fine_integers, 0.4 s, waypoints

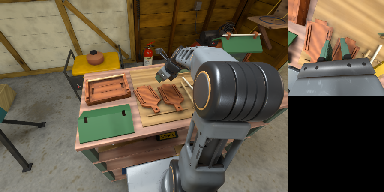R 525 -48 979, 46 26 -85, 58 -81 7, 26. Base. Head -12 48. Camera 17 150 1427, 65 -14 -74, -21 -98 0
52455,-4790,97899,-27783,-9172,-8149,2649,0,0,0,-2098,8384

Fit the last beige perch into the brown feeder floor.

46267,-16037,95926,-30048,-2468,-7605,2649,3,0,2,-2089,8384
